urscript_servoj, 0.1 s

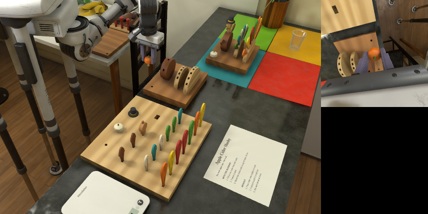R joints -57 107 59 126 57 104 35, 553 -62 170, 0 0 -100, -92 38 0, 32. Torso joints 687. Base. Camera 691 -1056 844, -6 73 -68, 99 10 2
servoj([-0.9977, 1.8668, 1.0214, 2.1935, 0.9946, 1.8102, 0.6148])
rq_move(182)
set_torso([0.687])
set_base([0.000, 0.000, 0.0000])

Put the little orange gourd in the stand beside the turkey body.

servoj([-1.1385, 1.8673, 1.0459, 2.1580, 1.0217, 1.8173, 0.7971])
rq_move(255)
set_base([0.000, 0.000, 0.0001])
